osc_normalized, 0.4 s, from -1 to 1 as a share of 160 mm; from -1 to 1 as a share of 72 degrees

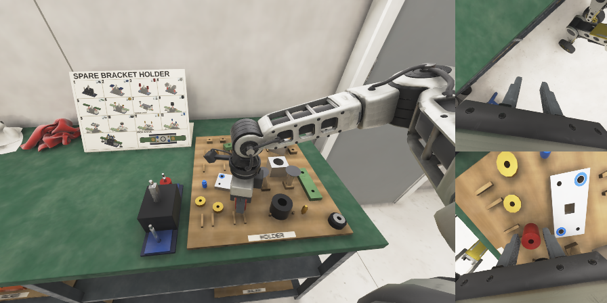R 369 -160 846, 0 0 -100, 87 -50 0, 44. L 291 435 978, 0 0 -100, -92 -40 0, 36. Base. Head -20 40. Camera 120 -29 1257, 72 -26 -65, -34 -94 0

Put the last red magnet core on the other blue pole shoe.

[0.003, 0.006, 0.068, 0.000, 0.000, 0.000, 0.62, 0.000, 0.000, 0.000, 0.000, 0.000, 0.000, 0.35, 0.000, 0.000, 0.000, 0.000, 0.000]
